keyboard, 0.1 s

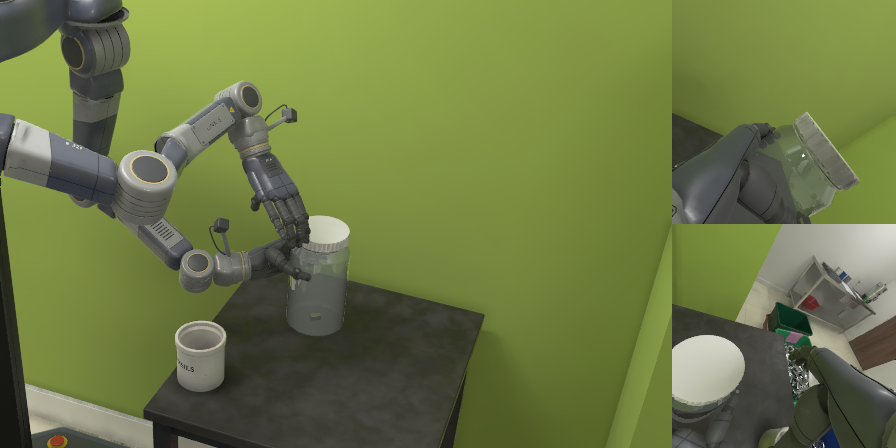R -43 902 1499, 0 100 0, 66 0 -75, 96, tips 15 -25 116, 21 118 116, 4 119 118, -13 120 114, -28 116 93. L 34 1023 1567, 94 0 -34, -34 0 -94, 96, tips 15 10 122, 21 -113 119, 4 -113 120, -12 -114 118, -28 -109 99. Camera 1934, 4 51 86, 100 -7 0

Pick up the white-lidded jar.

L> a17 s14 e2 x2
